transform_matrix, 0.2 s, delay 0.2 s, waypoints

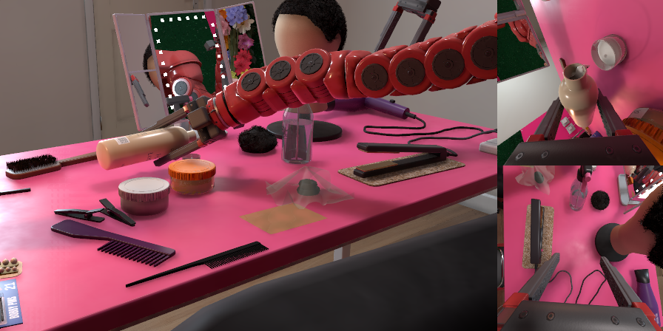R 662 42 964, 19 38 -90, 98 -16 14, 80. L 806 562 803, 64 59 -49, -58 -4 -81, 53. Camera -159 1105 1111, 74 -60 -30, -62 -78 2
right matrix: 0.095 0.977 0.190 0.662 0.909 -0.163 0.383 0.042 0.405 0.136 -0.904 0.964; gripper: 0.080
left matrix: 0.495 -0.583 0.645 0.806 -0.808 -0.036 0.588 0.562 -0.320 -0.812 -0.489 0.803; gripper: 0.053

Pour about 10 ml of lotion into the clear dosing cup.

right matrix: 0.095 0.977 0.191 0.662 0.909 -0.163 0.384 0.042 0.406 0.137 -0.903 0.964
left matrix: 0.495 -0.583 0.644 0.806 -0.823 -0.078 0.562 0.562 -0.277 -0.809 -0.519 0.801; gripper: 0.043
